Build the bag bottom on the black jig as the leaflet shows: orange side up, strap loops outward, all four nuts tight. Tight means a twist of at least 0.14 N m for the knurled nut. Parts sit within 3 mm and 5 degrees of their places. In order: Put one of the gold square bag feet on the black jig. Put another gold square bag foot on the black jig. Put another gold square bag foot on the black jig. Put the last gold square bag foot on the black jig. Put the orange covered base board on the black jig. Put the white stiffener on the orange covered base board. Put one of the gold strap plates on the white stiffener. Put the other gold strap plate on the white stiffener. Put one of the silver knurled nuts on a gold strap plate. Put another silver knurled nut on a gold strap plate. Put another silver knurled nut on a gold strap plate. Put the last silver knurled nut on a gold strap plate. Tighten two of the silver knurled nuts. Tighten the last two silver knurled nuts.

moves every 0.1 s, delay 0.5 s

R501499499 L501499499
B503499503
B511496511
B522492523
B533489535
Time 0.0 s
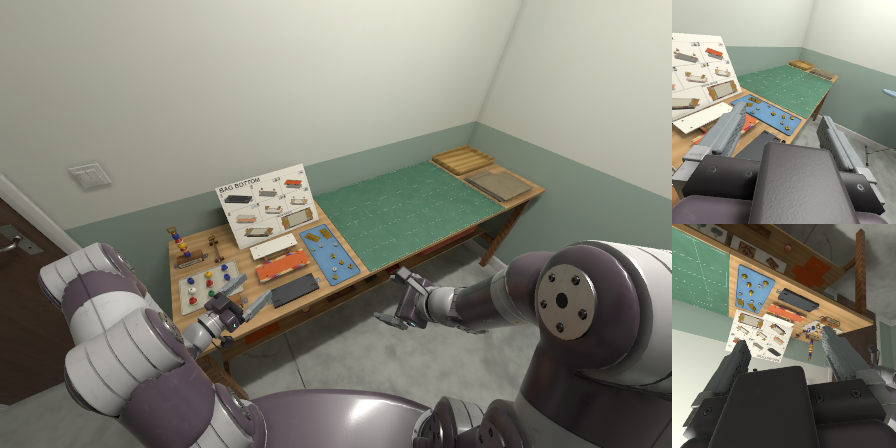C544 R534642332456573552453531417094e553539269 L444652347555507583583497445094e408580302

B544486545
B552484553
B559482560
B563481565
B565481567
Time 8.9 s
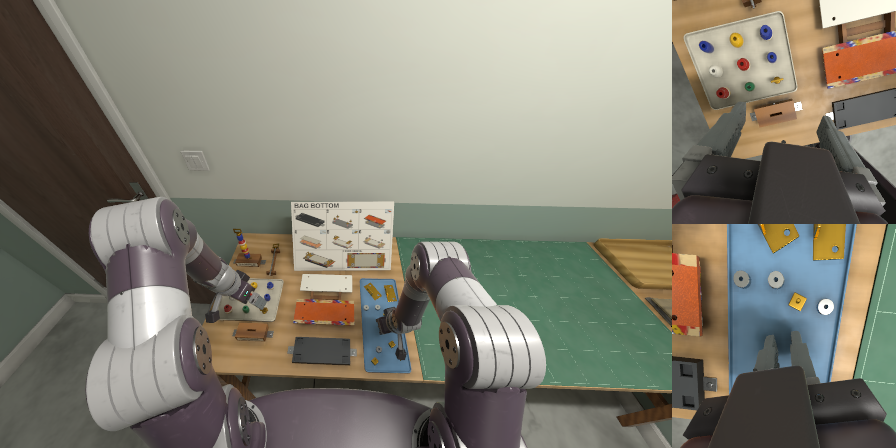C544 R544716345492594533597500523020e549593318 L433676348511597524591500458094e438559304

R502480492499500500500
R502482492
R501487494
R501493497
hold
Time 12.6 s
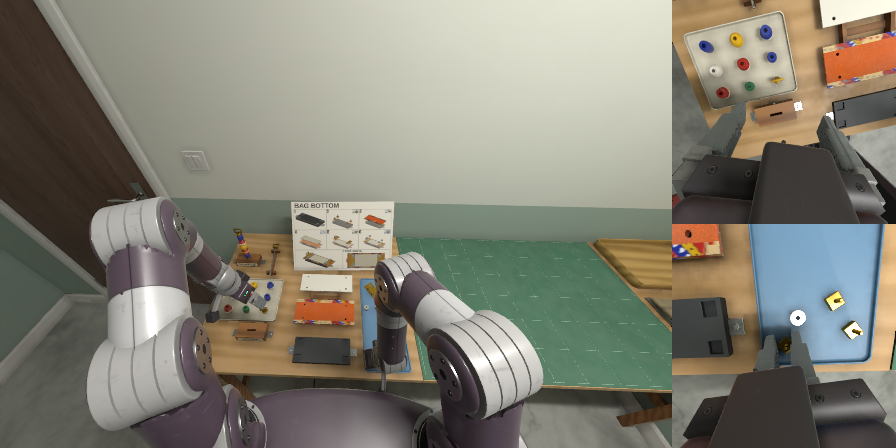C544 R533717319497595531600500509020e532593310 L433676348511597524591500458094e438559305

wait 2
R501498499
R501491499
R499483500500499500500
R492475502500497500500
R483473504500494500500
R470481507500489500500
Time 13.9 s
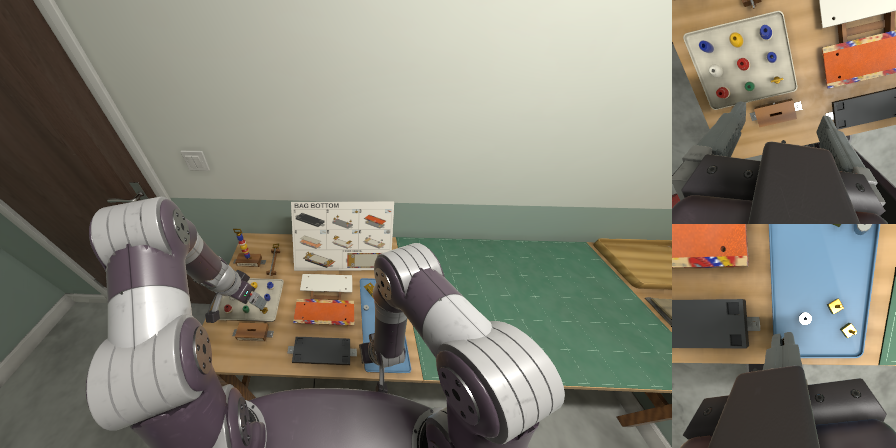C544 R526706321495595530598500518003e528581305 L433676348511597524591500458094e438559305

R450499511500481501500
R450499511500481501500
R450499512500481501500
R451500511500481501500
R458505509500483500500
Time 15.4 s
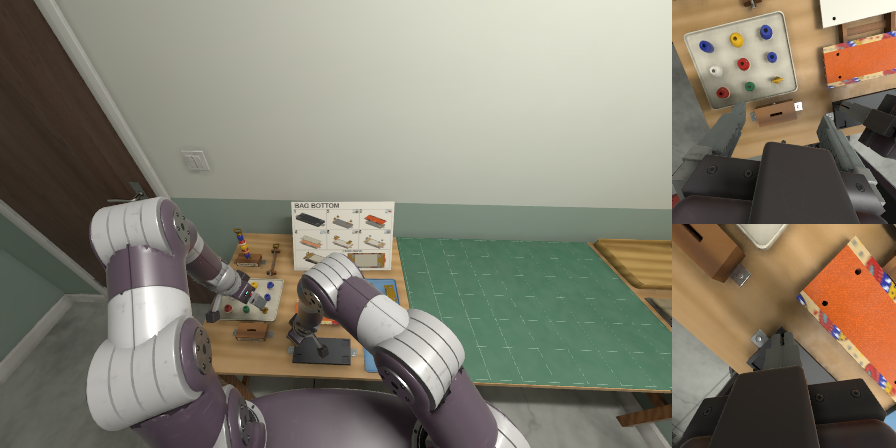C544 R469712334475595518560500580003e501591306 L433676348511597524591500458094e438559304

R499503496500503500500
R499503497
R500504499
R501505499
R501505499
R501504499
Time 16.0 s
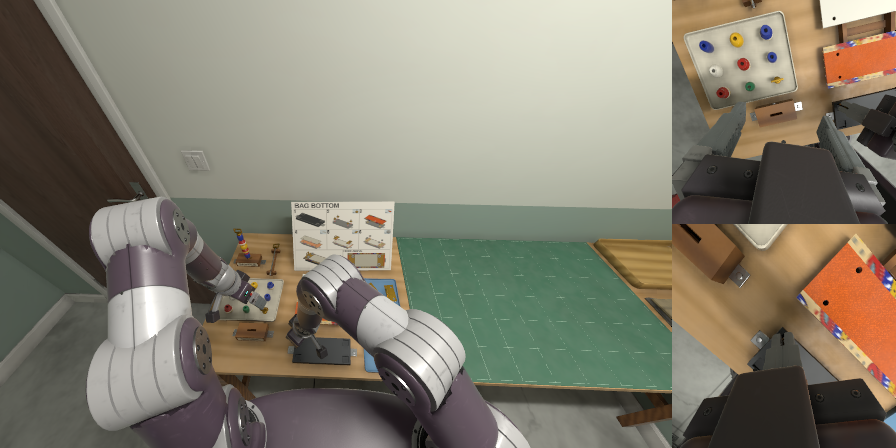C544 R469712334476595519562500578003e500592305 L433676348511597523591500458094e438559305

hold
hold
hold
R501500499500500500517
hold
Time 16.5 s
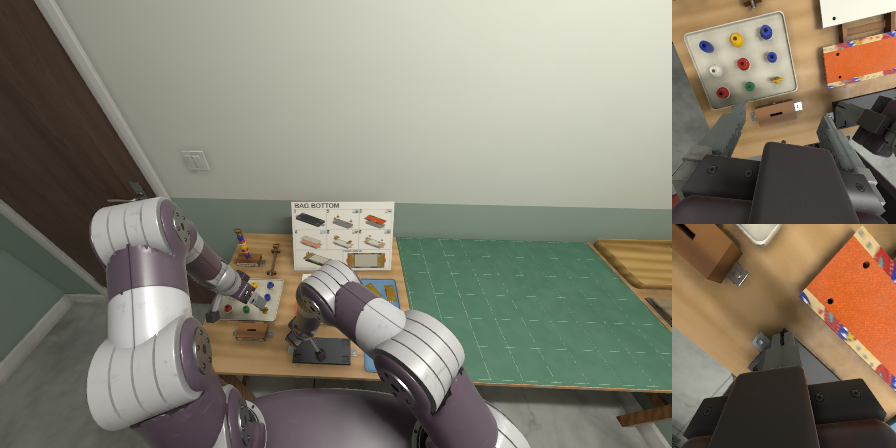C544 R468715333476595519563500578003e500595305 L433676348511597523591500458094e438559305

hold
hold
hold
hold
R501498499
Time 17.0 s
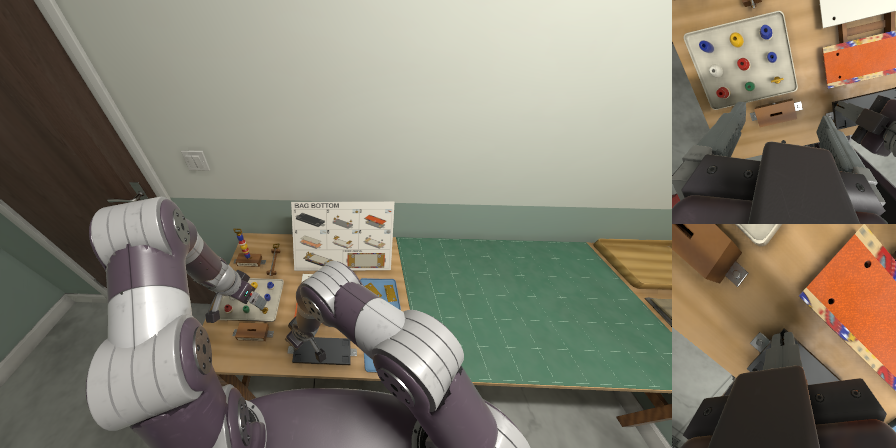C544 R469716333476595519563500578020e500595305 L433676348511597523591500458094e438559305

R501492499
R502484499
R509475498501503500500
R519470496500506500500
R534478492500511500500
R547491490500515500500
R555499489500518500500
R557499490500518499500
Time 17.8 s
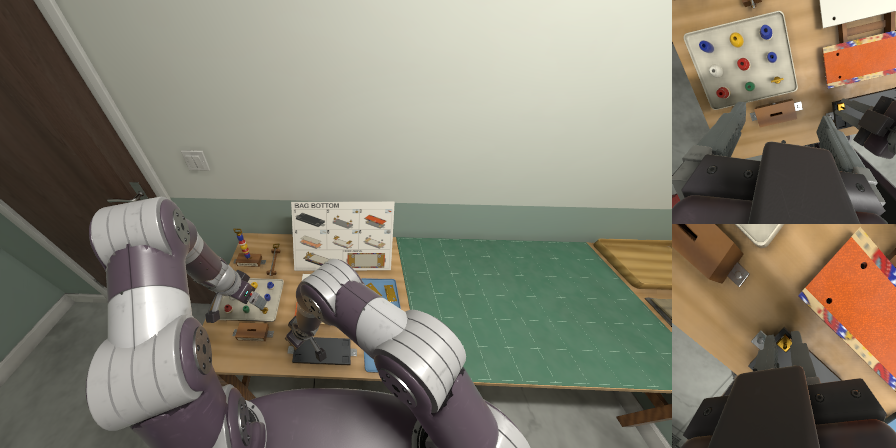C544 R469711333476595519563500577020e502590304 L433676348511597523591500458094e438559305

R557500490500518499500
R557500490500518499500
R557500489500518499500
R557500489500518499500
R557500489500518499500
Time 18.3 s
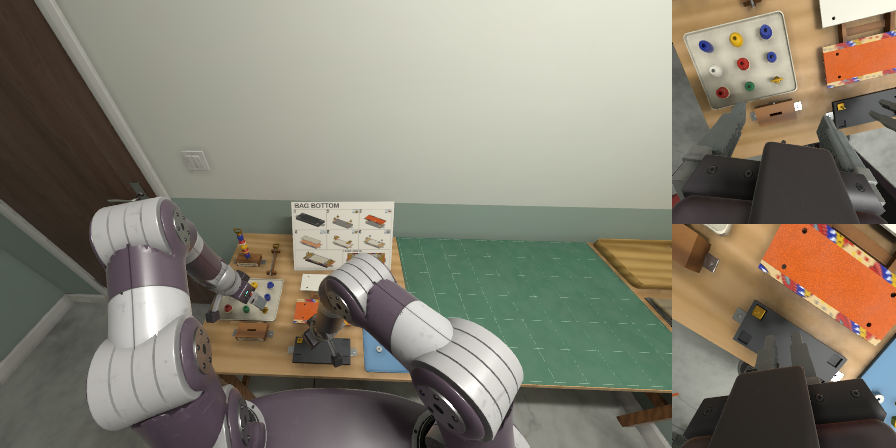C544 R490704330481595525580501560020e515582301 L433676348511597523591500458094e438559305

R556500489500519500500
R557500489501519499500
R557500489501518499500
R554501490500517499500
R548503490500515499500
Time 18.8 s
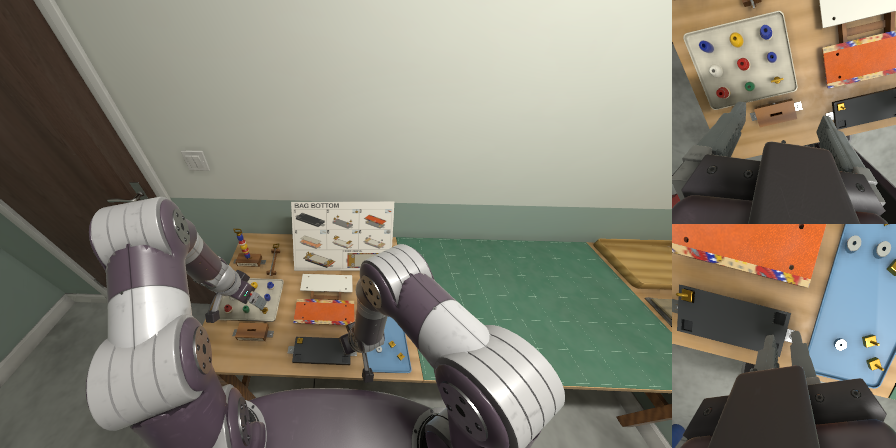C544 R519704325490595529595501532020e529580303 L433676348511597523591500458094e438559305

R535506492500511499500
R520508495500508499500
R509506498
hold
hold
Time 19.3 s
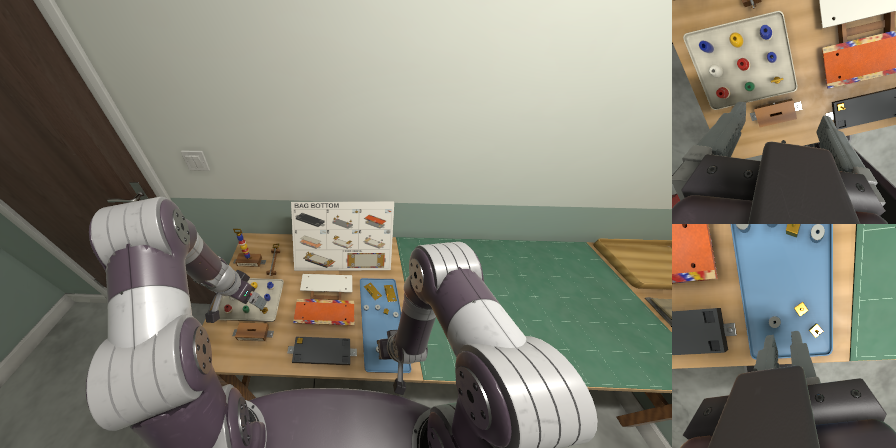C544 R547704321498595531600501502020e550580306 L433676348511597524591500458094e438559305

R500500498
hold
R501504501500498500500
R501509504500495500500
R501514506500494500500
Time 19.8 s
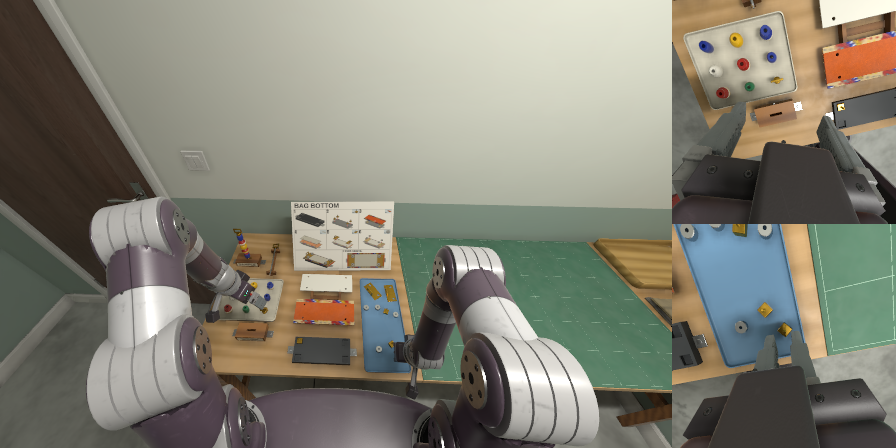C544 R555707319502595531600500492020e554583307 L433676348511597523591500458094e438559305

R501518507500495499500
R501516506500497500500
R500512504500498500500
R500506502
hold
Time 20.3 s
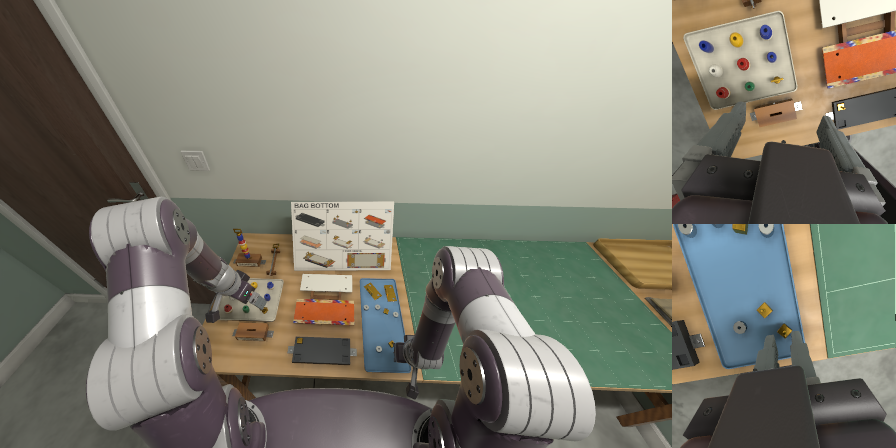C544 R555710321501595531600500497020e555587309 L433676348511597524591500458094e438559305

hold
R501499499501500500480
hold
hold
hold
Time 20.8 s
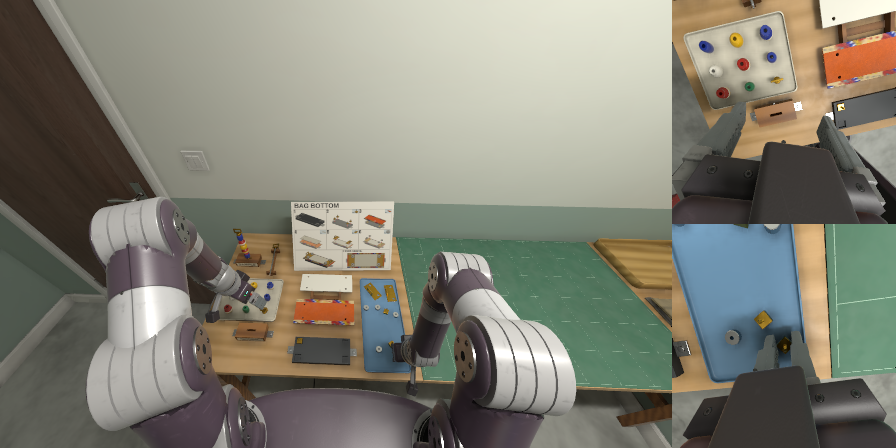C544 R555717323500595531600500501020e556592311 L433676348511597524591500458094e438559305

hold
hold
hold
hold
R500499499
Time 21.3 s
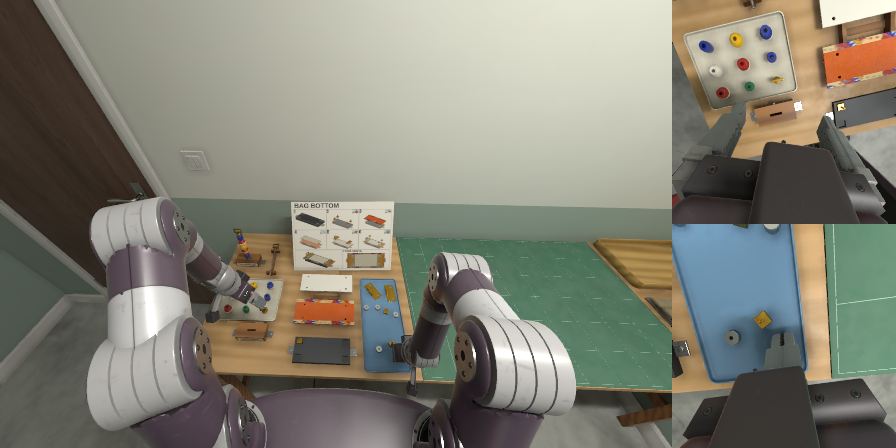C544 R555717323500595531600500501003e556593311 L433676348511597523591500458094e438559305

R500492499
R499483499
R490475499500498500500
R478472499500494500500
R463479498500489500500
R450491499499485500500
R443499499499483501500
R442500498500482501500
R443500498500482501500
R443499497500482501500
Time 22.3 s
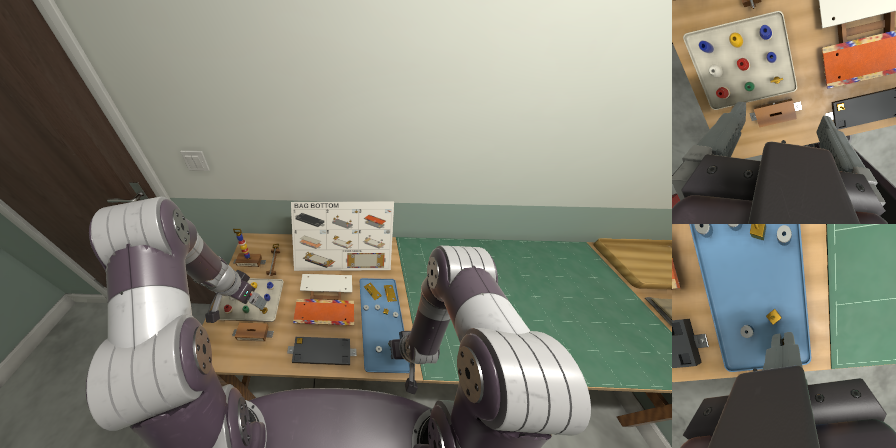C544 R549706323499595532600499507003e547581307 L433676348511597523591500458094e438559305

R442499498500482501500
R443500498500482501500
R443500498499482501500
R442499498499482501500
R442499498500483501500
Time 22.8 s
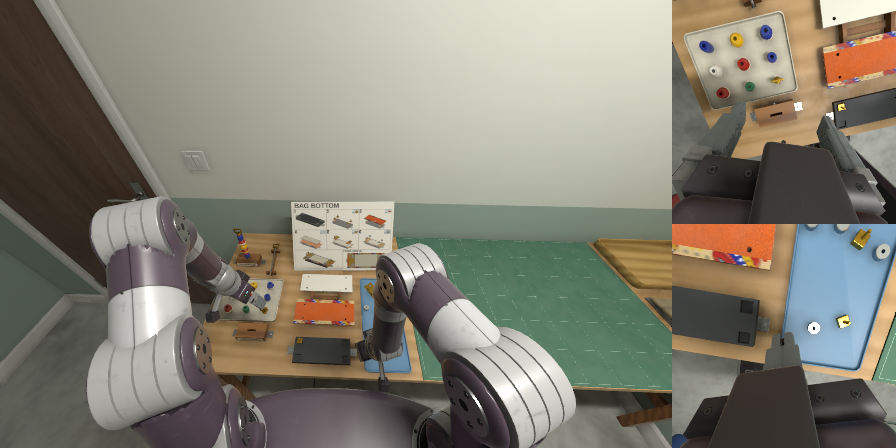C544 R520705322491595529593498536003e525581302 L433676348511597523591500458094e438559305

R443499498500483501500
R450503498500484501500
R458508498500485501500
R472513498500491501500
R486514498500496501500
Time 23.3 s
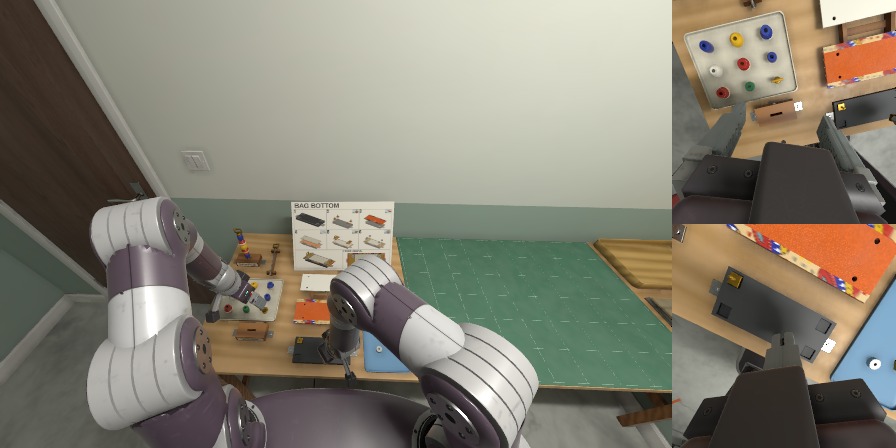C544 R490705322482595525578498562003e509582296 L433676348511597523591500458094e438559305

R495510498
hold
R500500499
hold
hold
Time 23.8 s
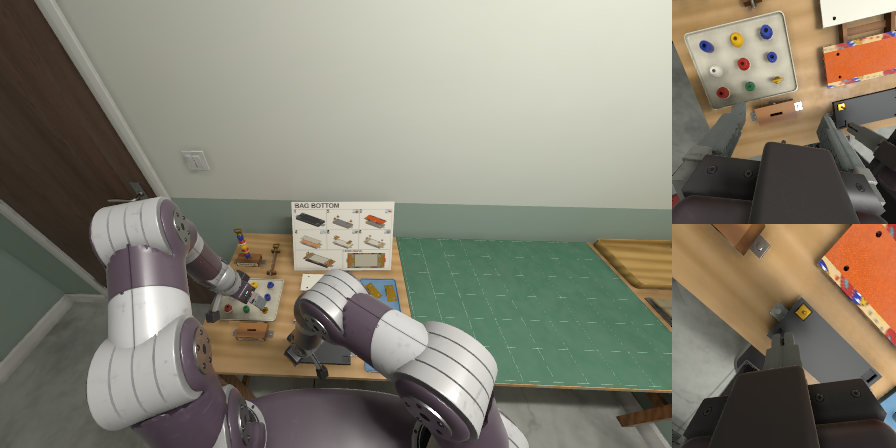C544 R469710321477595520562499578003e501590295 L433676348511597524591500458094e438559305

R501501499500501500500
R501504499500502500500
R501505499500502500500
R501504499
R500504499
R501505499
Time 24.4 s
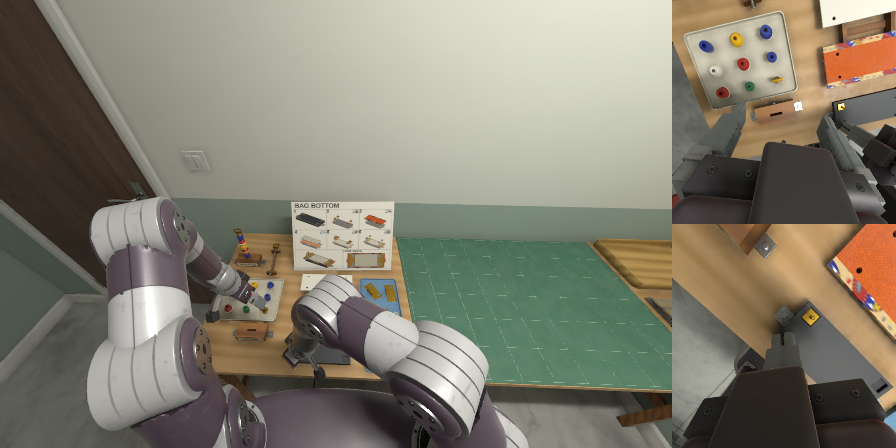C544 R468712321476595520562499578003e500591295 L433676348511597524591500458094e438559305

R501505499
R501499499
hold
hold
hold
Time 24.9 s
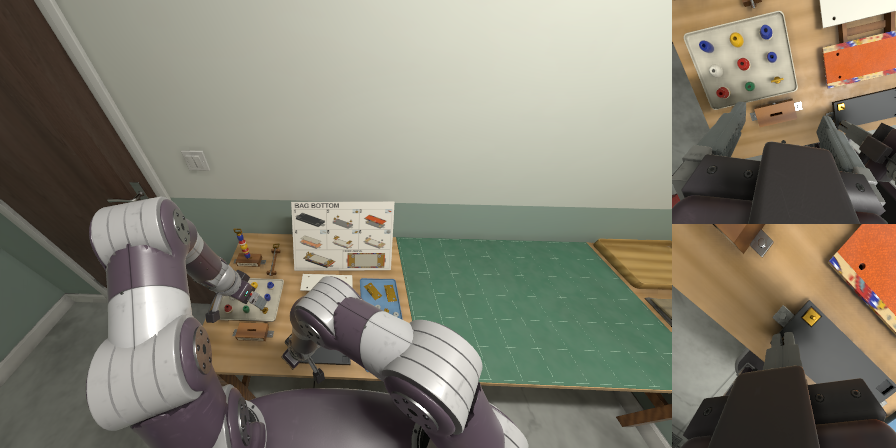C544 R468714321477595520564499577003e499593295 L433676348511597524591500458094e438559305

hold
hold
R501497499
R501496499
R501496499
hold
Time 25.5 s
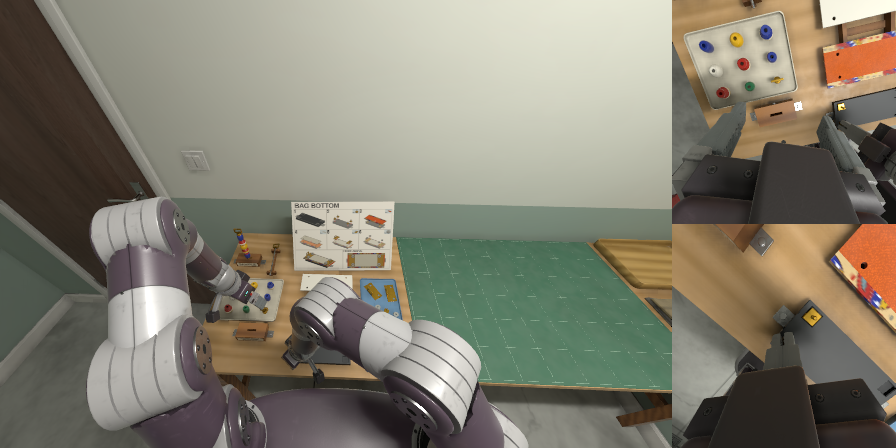C544 R468714321477595520564499577003e499593295 L433676348511597524591500458094e438559305

hold
hold
hold
R501498499500501500500
R501499499500502500500
R501501499
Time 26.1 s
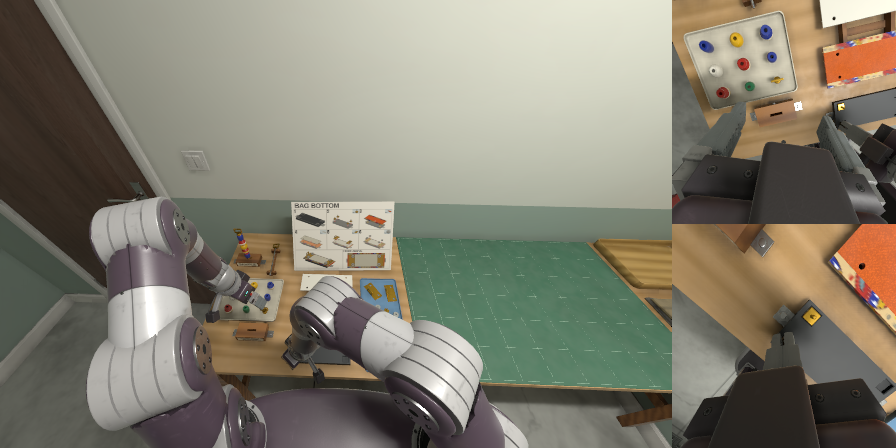C544 R468713320477595520564499577003e499592295 L433676348511597524591500458094e438559305

R501504500
R501505500
R501504499
R501503499
R501501499
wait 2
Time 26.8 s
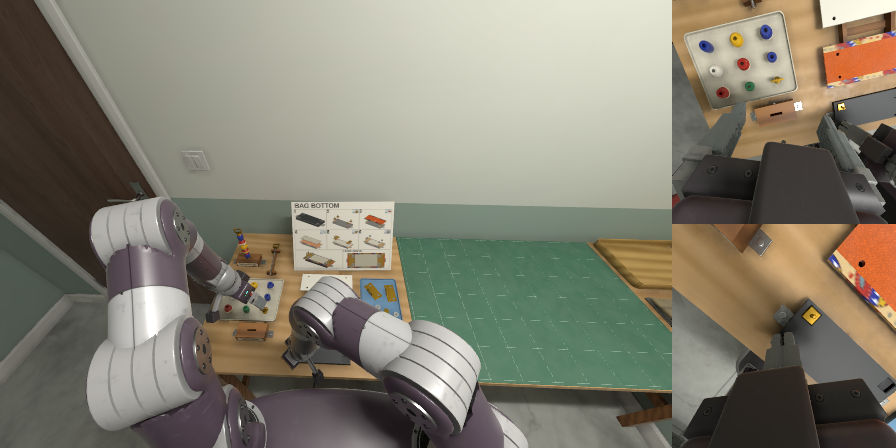C544 R468715321478595520565499576003e499594296 L433676348511597524591500458094e438559305

R501501499500500500517
hold
hold
hold
hold
hold
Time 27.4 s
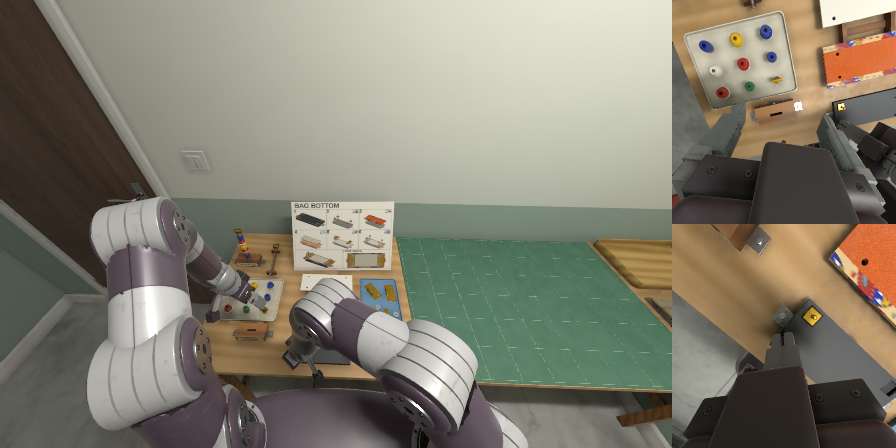C544 R468716321477595521565499576003e499594296 L433676348511597524591500458094e438559305

R501496499
R501489499
R504481501
R512473505500503501500
R524472510500507501500
R538482516501510500500
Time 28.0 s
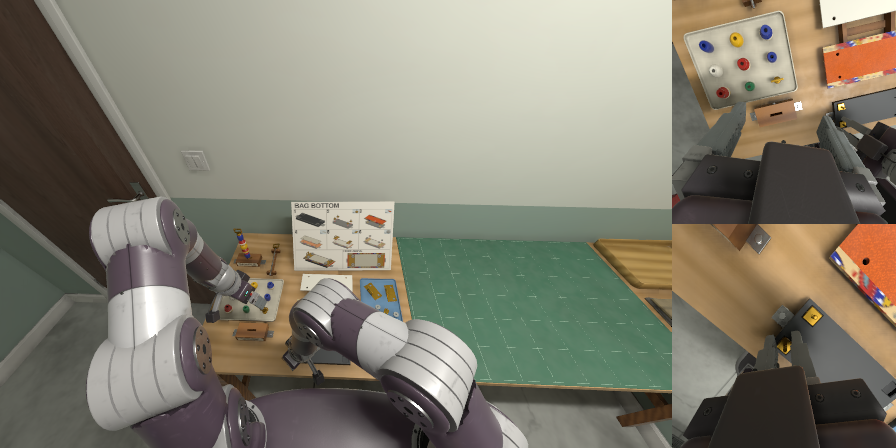C544 R468716320477595521565499576020e499594296 L433676348511597523591500458094e438559305

R547493521501512500500
R552500523500514500500
R553500524500515500500
R553500523501515500500
R553500523501514500500
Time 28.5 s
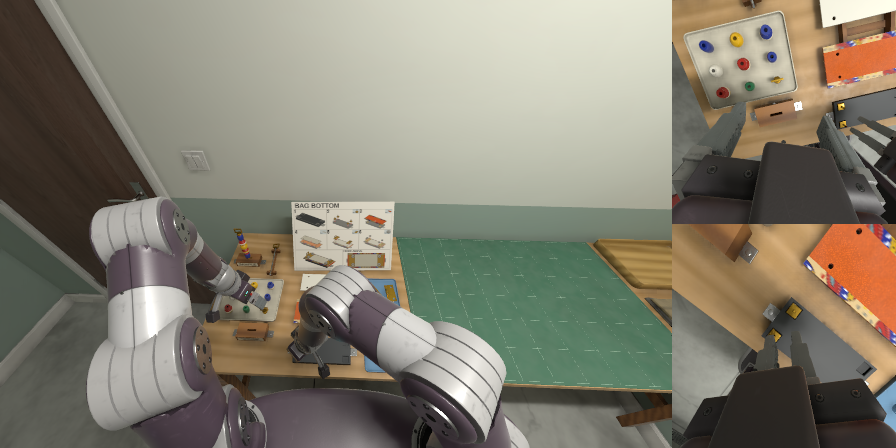C544 R477704325478595523571499570020e506584297 L433676348511597524591500458094e438559305

R552500523501514499500
R552500524501514499500
R553500524501515500500
R553500523501515500500
R552499523501514500500
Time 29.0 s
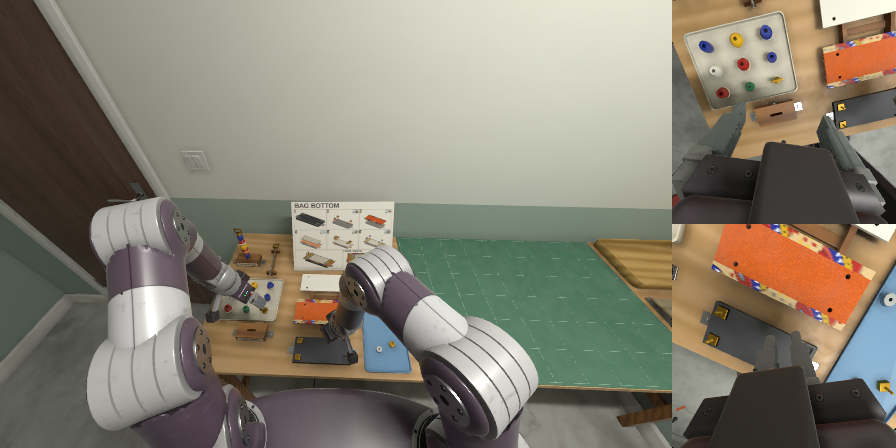C544 R503704337483595528586500551020e522582306 L433676348511597524591500458094e438559305

R552499523501514499500
R550501522501513499500
R544503519501511499500
R531506514501508500500
R518508508501506500500
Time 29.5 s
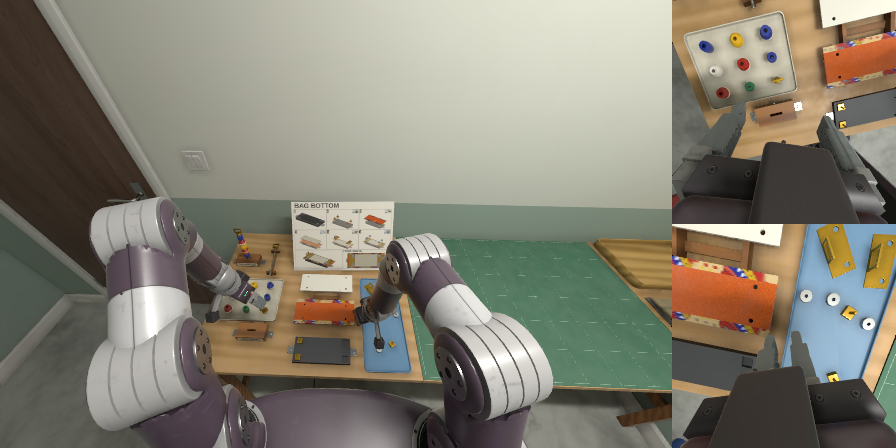C544 R530704350490594532596501528020e539583313 L433676348511597524591500458094e438559305

R508505503
hold
hold
hold
R500505502
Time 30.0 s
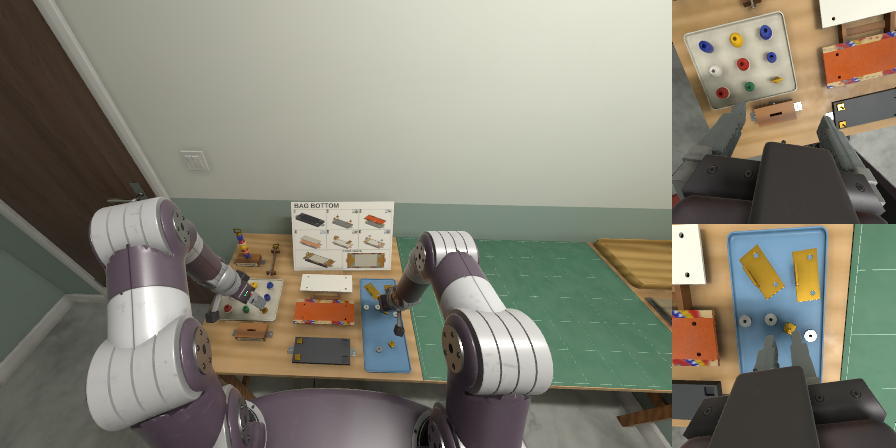C544 R548707358495594534599501511020e550586318 L433676348511597524591500458094e438559304

R500511505500500499500
R500515506
R499516506
R499514505
R500510503
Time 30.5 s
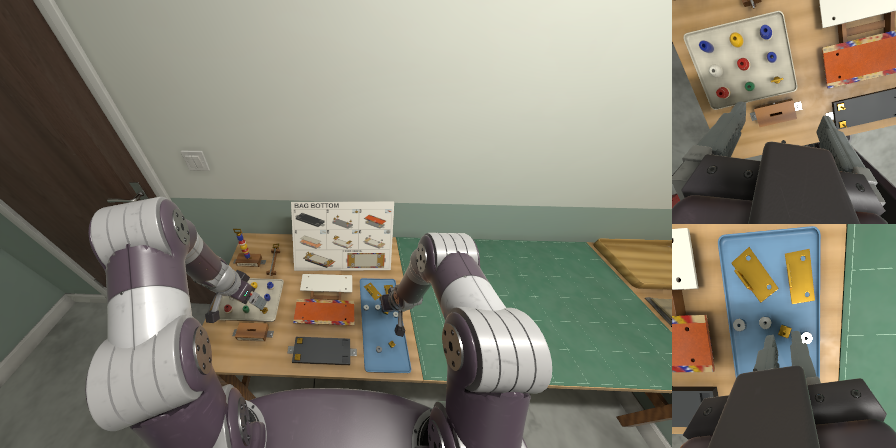C544 R548708359496594534599500511020e551587318 L433676348511597524591500458094e438559305

R500505501
hold
hold
hold
R501499499500500500480
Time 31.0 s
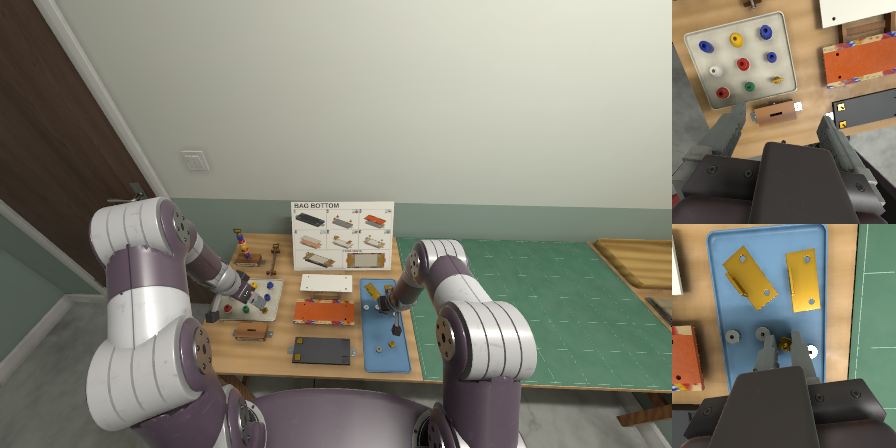C544 R548716362497594534599500511020e550595321 L433676348511597524591500458094e438559304

hold
hold
hold
hold
hold
hold
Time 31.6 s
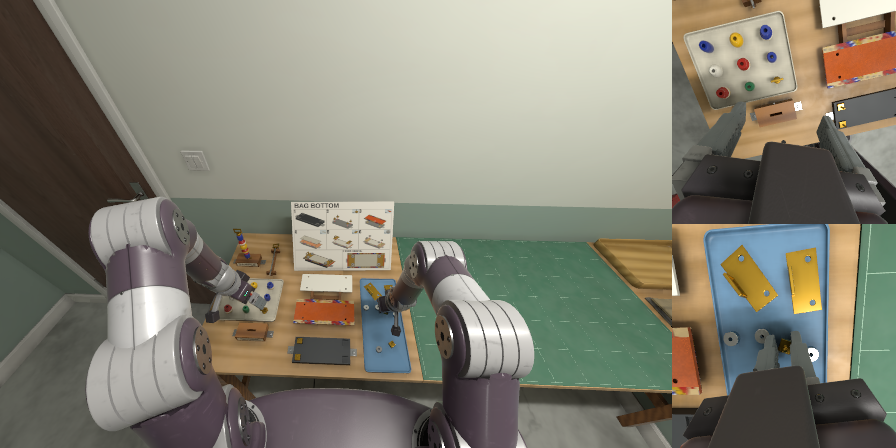C544 R548716362497594534599500511003e550596321 L433676348511597524591500458094e438559304

hold
R500495499
R500487499
R495478496500499500500
R487471490500497500500
R475474481500493500500
R464486473500490500500
R456497468499488500500
R454500466499488501500
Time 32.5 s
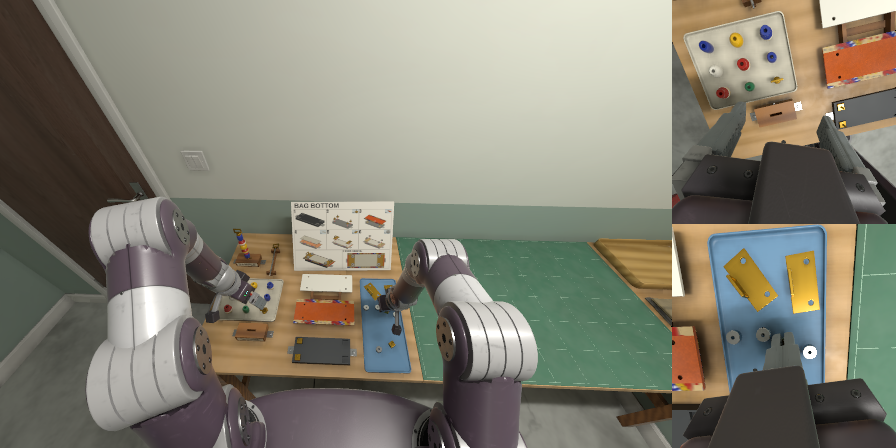C544 R547712362497594534599500511003e550591320 L433676348511597523591500458094e438559304

R454500466500488501500
R454500466500487501500
R458503468500487501500
R463507472499488501500
R473512479499492501500
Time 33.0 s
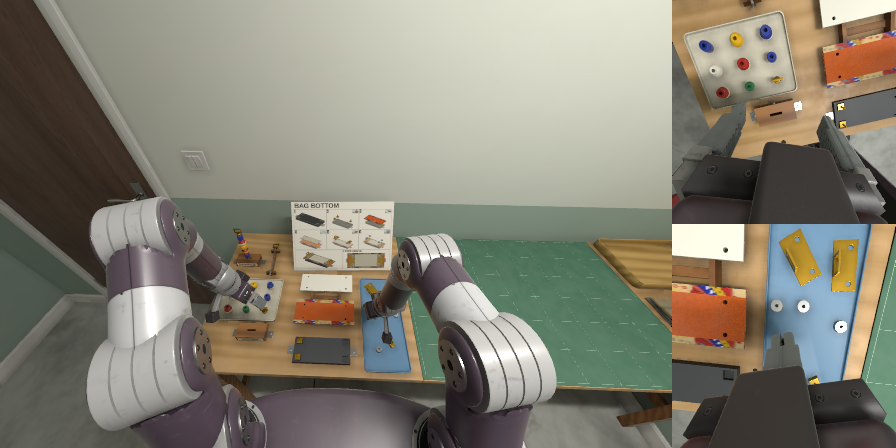C544 R529705349492594533596499527003e538583312 L433676348511597523591500458094e438559305

R485515488500496501500
R494513495
R499507497
hold
hold
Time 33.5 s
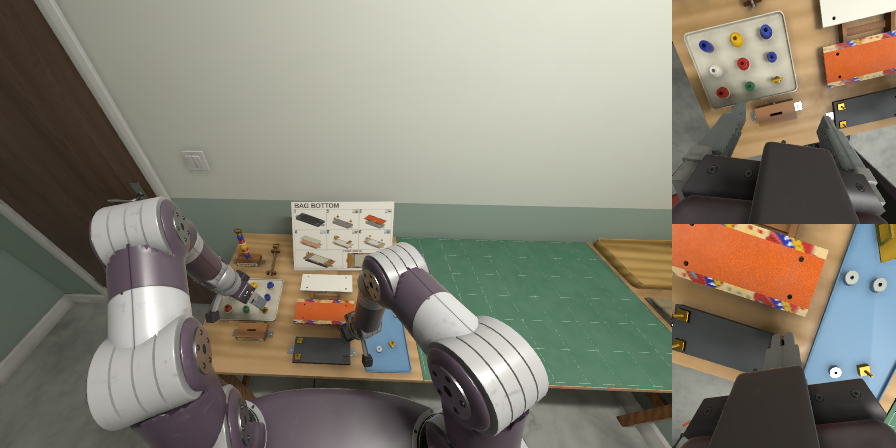C544 R510708335486594530589499545003e524585307 L433676348511597524591500458094e438559305

hold
hold
hold
R501501500
R501504500500499500500
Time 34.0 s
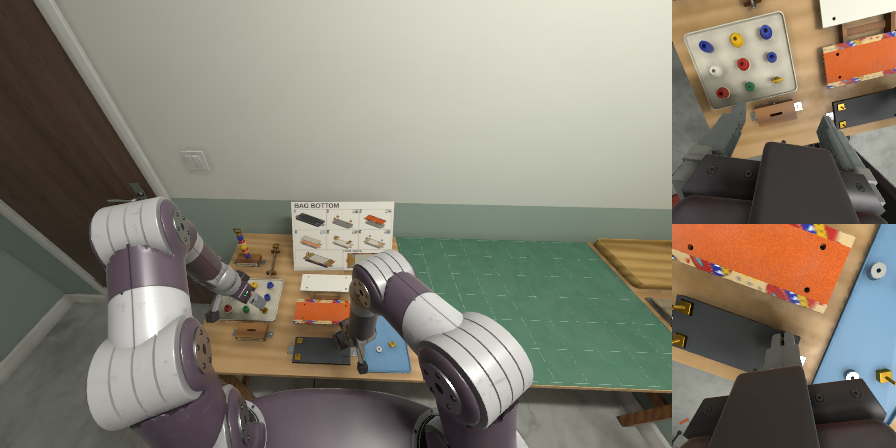C544 R508711333484594530589500546003e522588307 L433676348511597524591500458094e438559305

R501505500
R501504499
R501504499
R501505499
R501505499
R500503499
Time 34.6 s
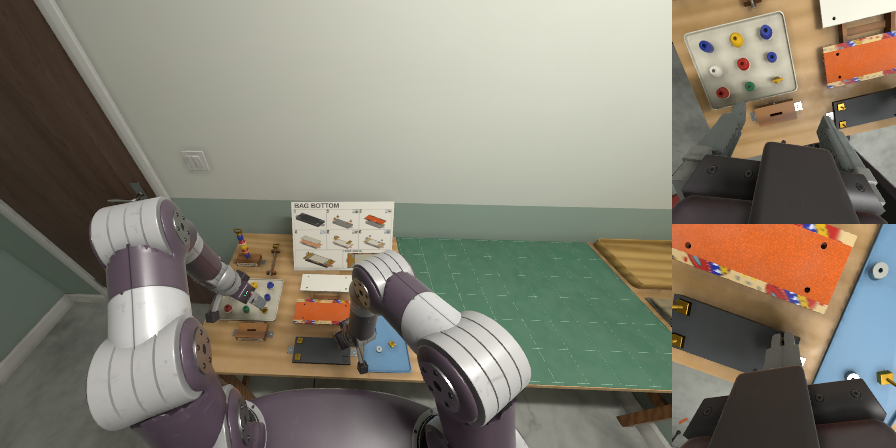C544 R508713333484594530588500547003e522590308 L433676348511597524591500458094e438559305

hold
hold
R501500499500500500517
hold
hold
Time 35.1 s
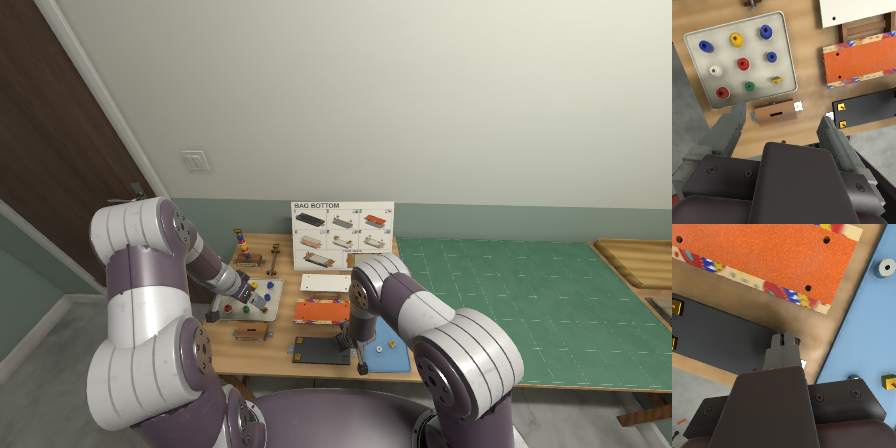C544 R508716333484594530588500547003e521592308 L433676348511597524591500458094e438559305

hold
hold
hold
hold
R501494499
R501486499
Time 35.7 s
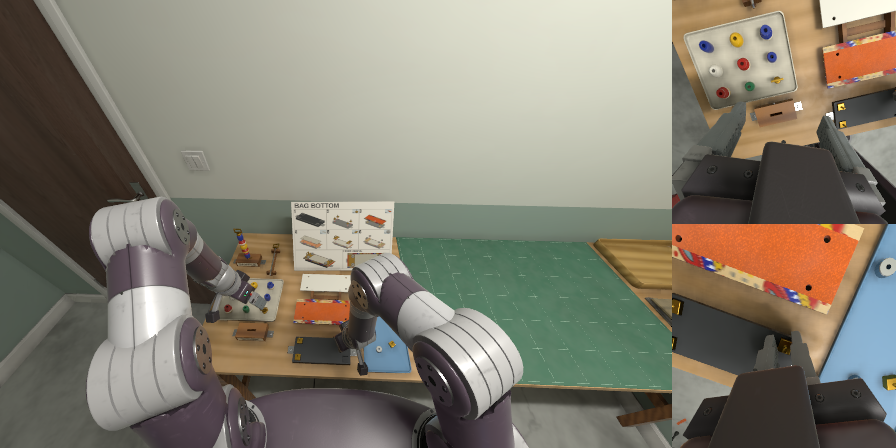C544 R508716333484594530588500547020e521592308 L433676348511597524591500458094e438559305

R505477499500502500500
R511472498500505500500
R520477498500510500500
R528487497500515500500
R533496497499518500500
R535499496499519500500
R536500496500519500500
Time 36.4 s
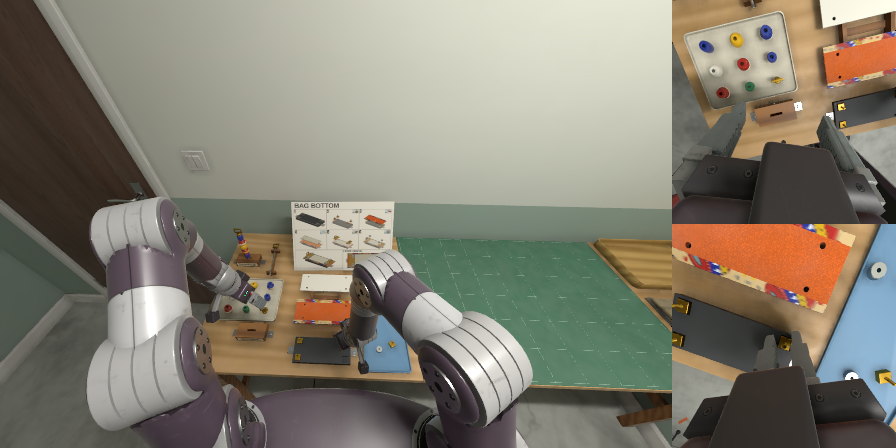C544 R509709333485594530589500545020e524584306 L433676348511597523591500458094e438559305

R537500495500519499500
R538500495500519499500
R540500495500519499500
R538501495500519499500
R534503495499518499500
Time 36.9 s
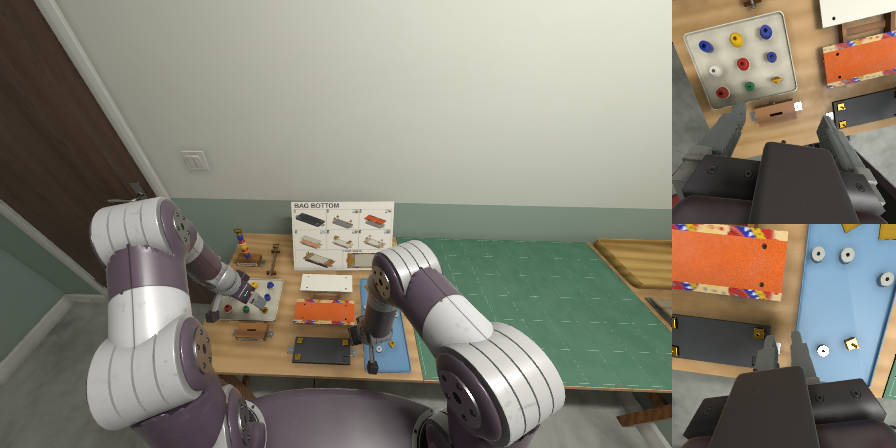C544 R524704332493594532598501519020e532580306 L433676348511597523591500458094e438559305

R524506496499513500500
R514507498500508500500
R507505498501505499500
hold
hold
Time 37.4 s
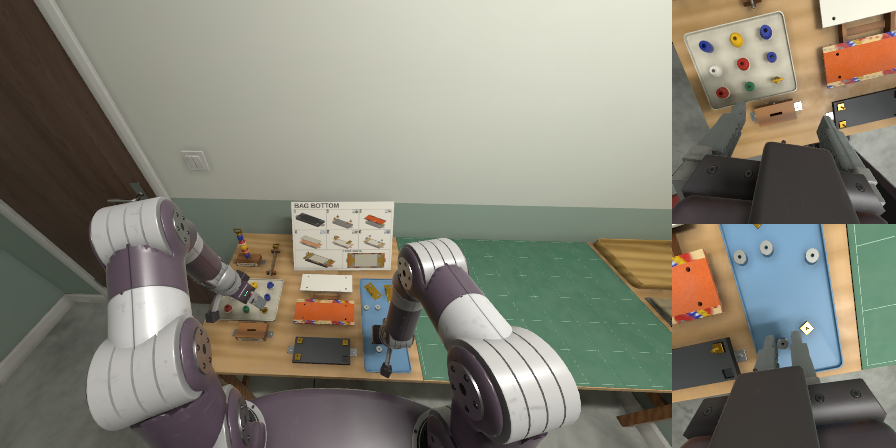C544 R543705330504595532599500486020e542581308 L433676348511597524591500458094e438559305

R501504501500497500500
R501510503500494500500
R502515505500494500500
R502517506500494500500
R501516505
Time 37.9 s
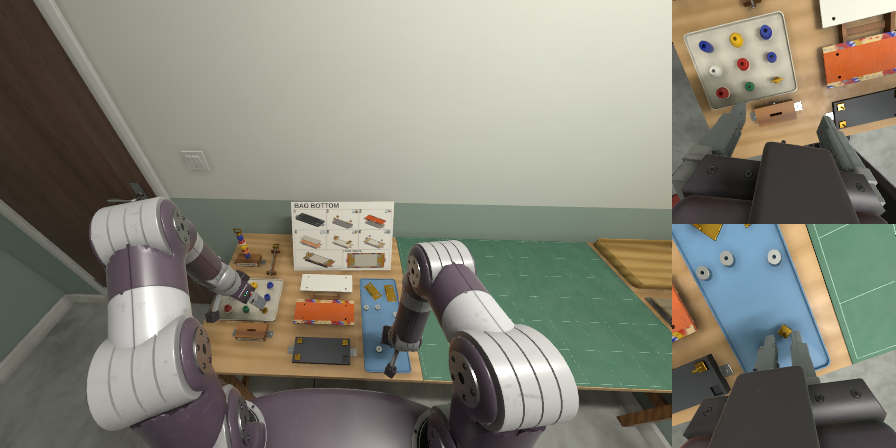C544 R549707329508595532597500475020e544583309 L433676348511597524591500458094e438559305

R501512503
R501506501
hold
hold
R500499499500500500480
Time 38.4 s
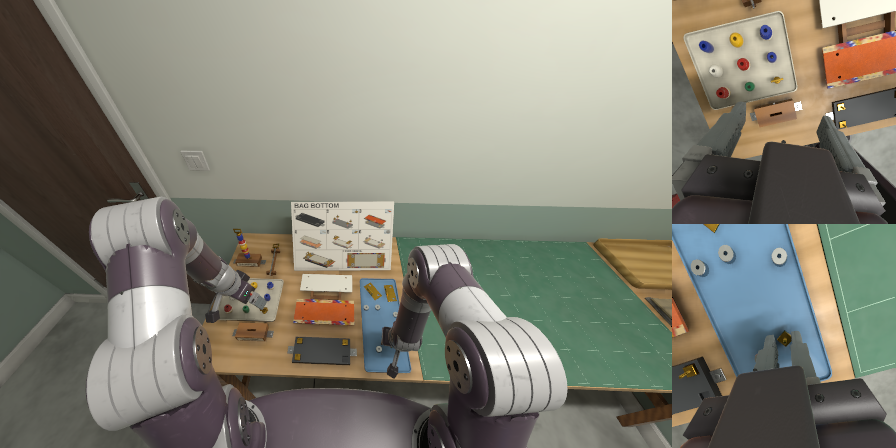C544 R549714332506595532599500484020e546591313 L433676348511597524591500458094e438559305

hold
hold
hold
hold
hold
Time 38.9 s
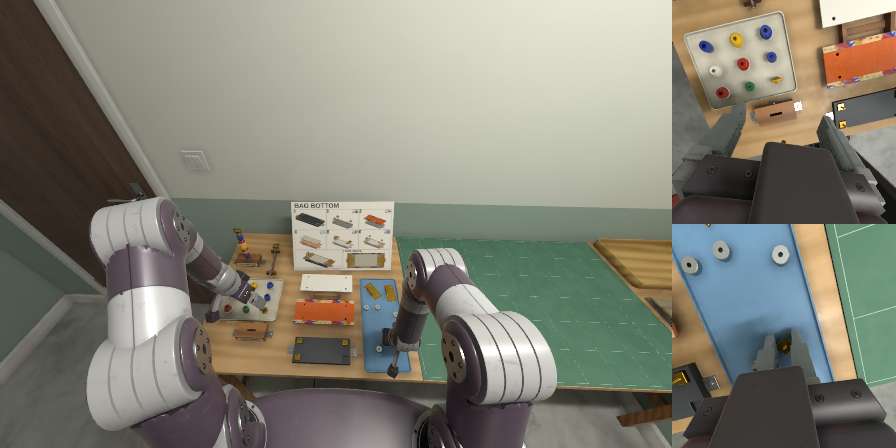C544 R549717333505595532599500484019e546592314 L433676348511597524591500458094e438559305

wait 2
R500498500
R500491500
R499483499
R494476497500497500500
R488474495500493500500e495475485
R482481494500487500500
R478491492500482500500
R475497492500481501500
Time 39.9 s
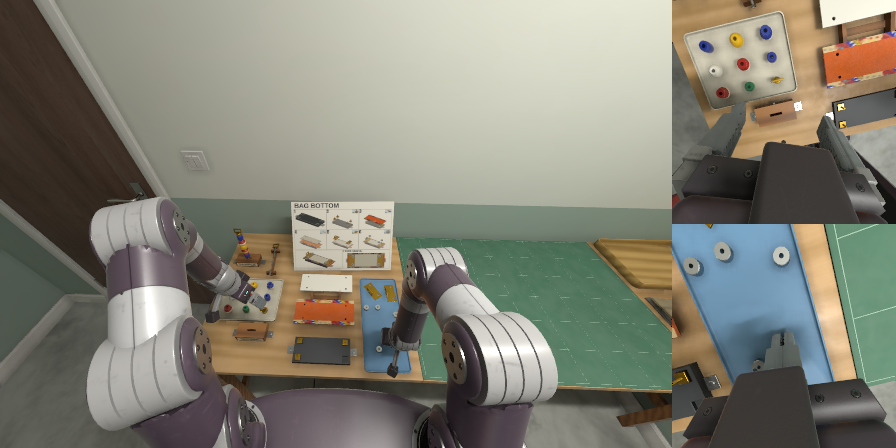C544 R549714333505595532599500484003e546589312 L433676348511597523591500458094e438559304

R473499491499480501500
R472499491499480501500
R472499490500480501500
R472500490500480501500
R472500490500480501500
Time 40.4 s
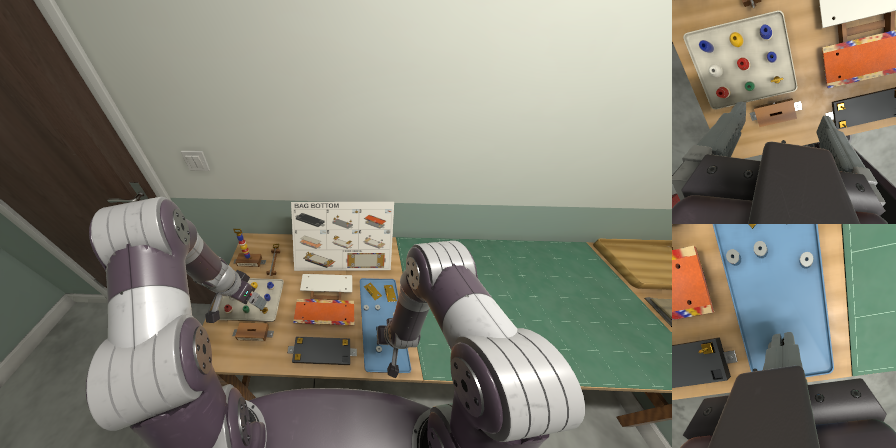C544 R541705331499594533600499504003e541581307 L433676348511597524591500458094e438559305

R472500491500480501500
R472500491500480501500
R472501490500480501500
R472502489500480501500
R477504491500482501500
